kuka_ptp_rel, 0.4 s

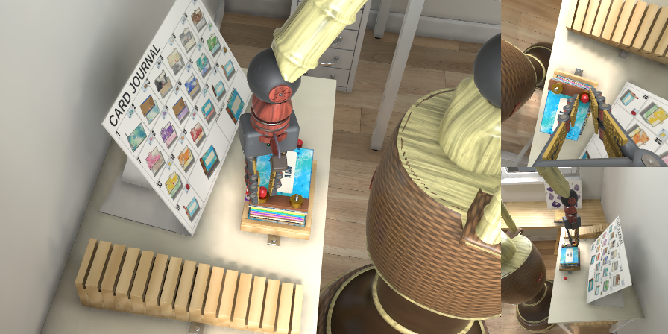R joints -36 -1 38 113 -2 30 90, 362 241 911, 0 -2 -100, 79 61 -1, 24. Torso joints 217. Camera 99 953 1876, 24 -59 -77, -90 -43 5

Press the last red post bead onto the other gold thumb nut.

PTP_REL {A1 3.72, A2 -4.13, A3 -2.28, A4 2.23, A5 0.18, A6 4.16, A7 -3.94}
GRIP(27.6)
